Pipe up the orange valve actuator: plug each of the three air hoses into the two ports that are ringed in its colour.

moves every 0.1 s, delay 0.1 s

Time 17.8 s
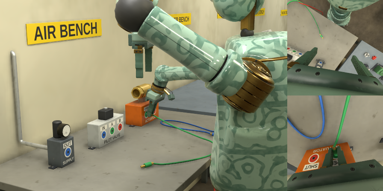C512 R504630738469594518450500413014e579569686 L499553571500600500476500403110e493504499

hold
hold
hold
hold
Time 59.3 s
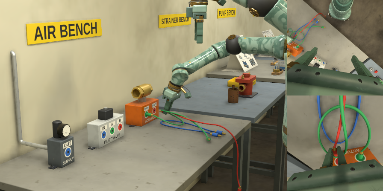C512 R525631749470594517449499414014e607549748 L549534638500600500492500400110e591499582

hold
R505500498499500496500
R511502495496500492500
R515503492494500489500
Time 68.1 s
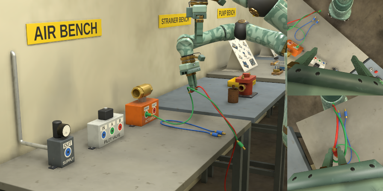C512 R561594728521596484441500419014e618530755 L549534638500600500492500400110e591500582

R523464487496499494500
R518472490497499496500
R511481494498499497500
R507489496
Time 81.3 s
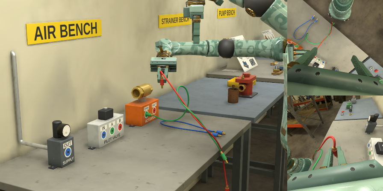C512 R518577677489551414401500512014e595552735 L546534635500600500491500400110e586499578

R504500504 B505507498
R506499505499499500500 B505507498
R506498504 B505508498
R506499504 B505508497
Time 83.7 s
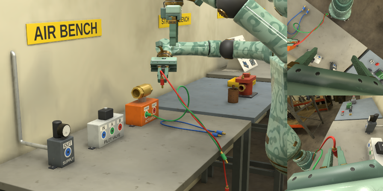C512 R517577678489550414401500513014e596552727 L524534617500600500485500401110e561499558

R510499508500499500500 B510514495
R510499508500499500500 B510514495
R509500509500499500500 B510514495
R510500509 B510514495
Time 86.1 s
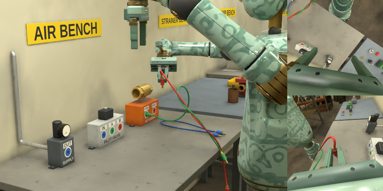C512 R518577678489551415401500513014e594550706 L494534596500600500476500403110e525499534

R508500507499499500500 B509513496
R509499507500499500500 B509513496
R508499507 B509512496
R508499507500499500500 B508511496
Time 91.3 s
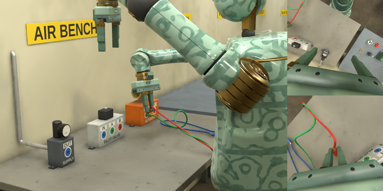C512 R503611670512598482416500446014e569551685 L472534582500600500471500404110e500499519

R490520505511488508500
R489520506511488509500
R488520506510488510500
R487518507510488510500
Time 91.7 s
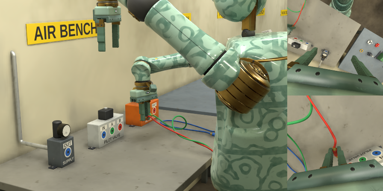C512 R498620673501600499427500432014e568553684 L472534582500600500471500404110e500499519

R486517507510489510500
R485516507509489511500
R484515509508488511500
R484513509508488511500
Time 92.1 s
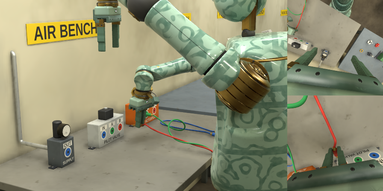C512 R491627677485598512440500420014e569557684 L472534582500600500471500404110e500499519

R486509507506491510500
R489507505505493508500
R492504504503495505500
R495502502502497503500
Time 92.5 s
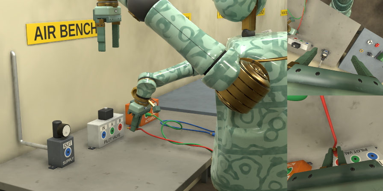C512 R486631679472594517449500414014e570559684 L472534582500600500471500404110e500500519

hold
hold
R500499500500500501500
hold
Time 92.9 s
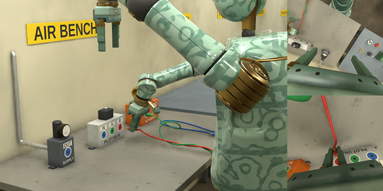C512 R486631680470594517450500414014e570559684 L472534582500600500471500404110e500499519

hold
hold
hold
hold
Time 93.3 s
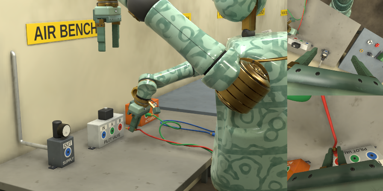C512 R485631680470594517450500414014e570559684 L472534582500600500471500404110e500500519

hold
hold
hold
hold
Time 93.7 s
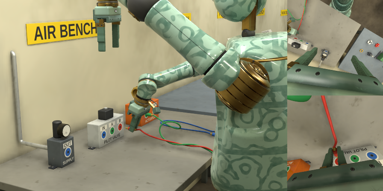C512 R486631680470594517450500414014e570559684 L472534582500600500471500404110e500500519

hold
hold
hold
hold
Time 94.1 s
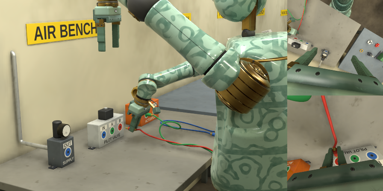C512 R486631680470594517450500414014e570559684 L472534582500600500471500404110e500499519

hold
hold
hold
hold
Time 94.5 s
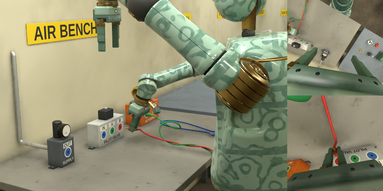C512 R486631680470594517450500414014e570559684 L472534582500600500471500404110e500499519

hold
hold
hold
hold
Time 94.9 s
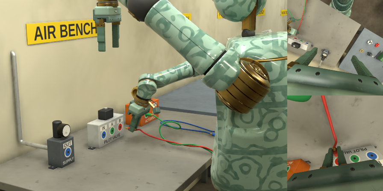C512 R486631680470594517450500414014e570559684 L472534582500600500471500404110e500499519

hold
hold
hold
hold
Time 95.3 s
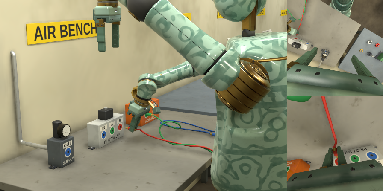C512 R486631680470594517450500414014e570559684 L472534582500600500471500404110e500499519

hold
hold
hold
hold
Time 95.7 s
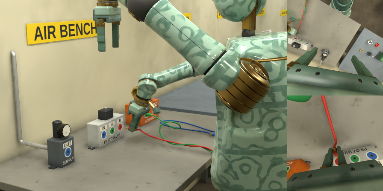C512 R486631680470594517450500414014e570559684 L472534582500600500471500404110e500499519

hold
hold
hold
hold
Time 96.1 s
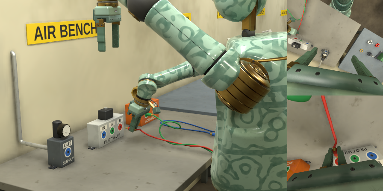C512 R486631680470594517450500414014e570559684 L472534582500600500471500404110e500499519

hold
hold
hold
hold
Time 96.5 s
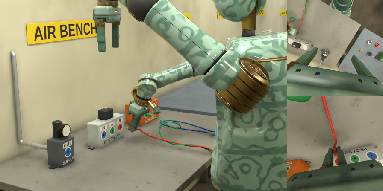C512 R486631680470594517450500414014e570559684 L472534582500600500471500404110e500499519

hold
R495499503
R490499507501499501500
R488499507
R490500506
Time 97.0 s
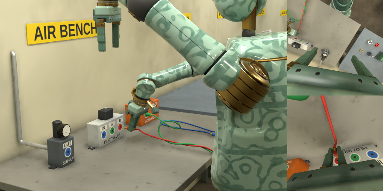C512 R483631681469593518451500413014e568560684 L472534582500600500471500404110e500499519

R491499505
R493499504
R493499504
R492499504
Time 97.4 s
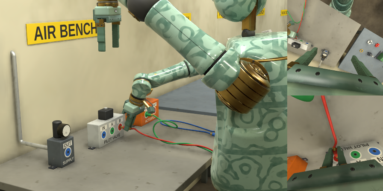C512 R479631684469593518450500413014e565560683 L472534582500600500471500404110e500499519

R489499507
R487500508501500501500
R487500509
R487500509
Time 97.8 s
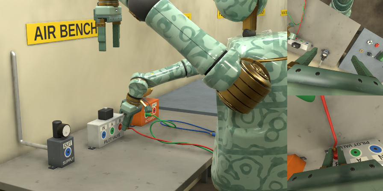C512 R477631685470594517451500413014e562560681 L473534582500600500471500404110e500499519

R487500509502501503500
hold
R493500506502500503500
R497499503
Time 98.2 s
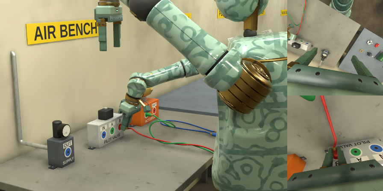C512 R476631685471594517450500413014e562561681 L473534582500600501471500404110e500500519

R499499502501500502500
R500499501
hold
hold
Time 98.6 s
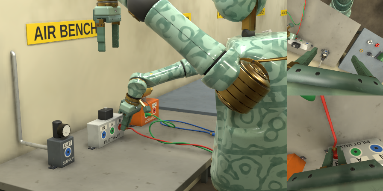C512 R476631685470594517450500413014e562560682 L472534582500600500471500404110e500500519

hold
R496499503501500502500
R493499505
R490500507
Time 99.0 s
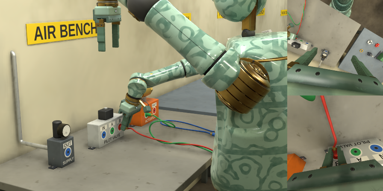C512 R476631685470594517450500413014e562561681 L472534582500600500471500404110e500499519

R488500508
R487500509502500503500
R489500509
R494500506
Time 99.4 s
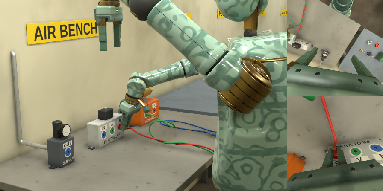C512 R476631685471594517451500413014e561561681 L473534582500600501471500404110e500500519

R498499503502501502500
R500499501
R501499501501500502500
hold
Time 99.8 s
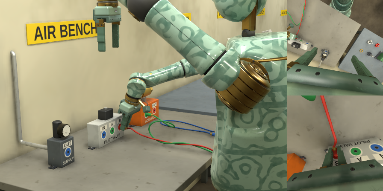C512 R476631685470594518450501413014e562560682 L472534582500600500471500404110e500500519

hold
hold
R501499500
R500499501
